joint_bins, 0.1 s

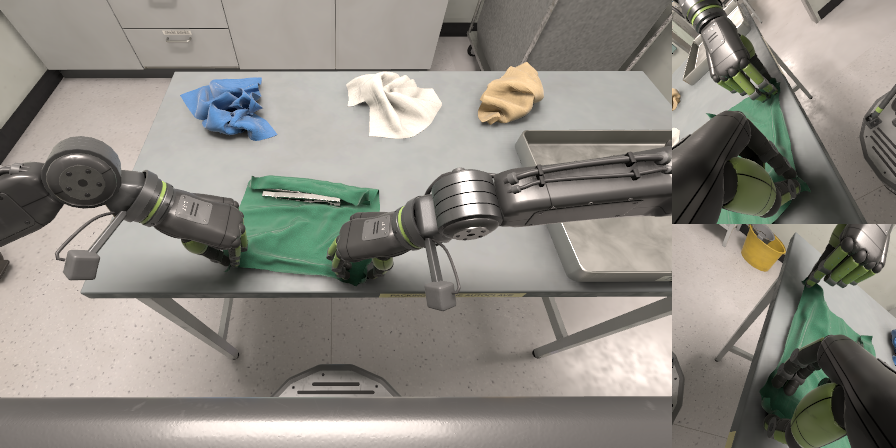R joints 84 45 -107 131 63 -40 15, 306 -38 835, 1 0 -100, 18 98 1, 27, tips 15 26 125, 24 67 126, 6 68 125, -10 40 66, -22 39 60. L joints 48 68 -59 129 97 -61 -39, 313 164 863, 0 -3 -100, 0 100 -3, 0, tips 15 -38 124, 17 -50 125, 6 -45 62, -10 -43 56, -22 -42 51. Torso joints 373. Base. Head 0 58. Camera 90 1 1328, 53 0 -85, 0 -100 0

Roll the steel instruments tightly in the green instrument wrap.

128 128 128 128 128 128 128 43 128 128 128 128 127 128 128 128 128 128 128 128 128 128 128 128 127 127 128 126 128 129 0 128 128 128 128 128 128 128 128 128 128 128 128 128 128 128 128 128 128 128 128 128
